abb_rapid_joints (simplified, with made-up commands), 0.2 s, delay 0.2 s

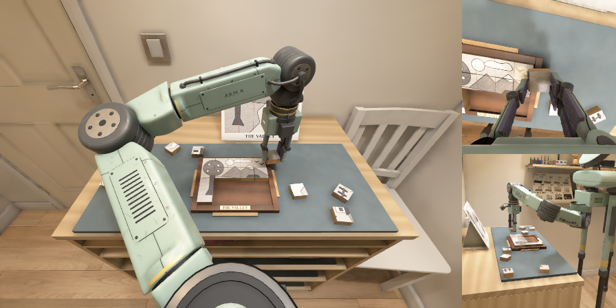R joints -42 104 71 114 -110 -100 94, 623 -126 86, 1 -1 -100, 17 -99 1, 39. Torso joints 595. Base. Head 0 45. Camera 238 0 467, 71 0 -70, 0 -100 0
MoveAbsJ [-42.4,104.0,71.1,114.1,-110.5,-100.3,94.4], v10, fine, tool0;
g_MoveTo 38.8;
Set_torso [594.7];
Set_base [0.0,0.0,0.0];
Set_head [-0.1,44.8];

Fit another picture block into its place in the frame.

MoveAbsJ [-61.4,103.3,66.2,127.2,-115.2,-100.0,105.9], v400, fine, tool0;
g_MoveTo 29.1;
Set_head [-0.1,44.9];
